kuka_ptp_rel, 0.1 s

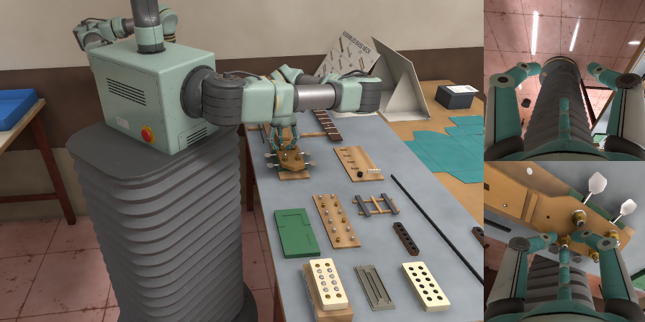R joints 83 36 -97 120 -132 100 11, 409 -132 58, 0 0 -100, -72 -69 0, 28, tips 0 -22 147, 19 11 147, -19 11 146. L joints 87 74 -76 122 -128 123 -4, 380 373 188, 0 -1 -100, 98 -18 0, 80, tips 0 48 147, 42 -24 146, -41 -24 146. Torso joints 371. Base. Camera -516 -736 709, 64 54 -55, 64 -77 -2

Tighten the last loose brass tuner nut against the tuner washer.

R: PTP_REL {A1 0.00, A2 -0.04, A3 -0.10, A4 -0.04, A5 0.01, A6 -0.06, A7 -0.32}
R: GRIP(25.5)
R: SET_thumb({thumb_x 0.0, thumb_y 3.0, thumb_z 0.4})
R: SET_index({index_x -2.3, index_y -0.9, index_z 0.0})
R: SET_middle({middle_x 2.3, middle_y -1.4, middle_z 0.0})
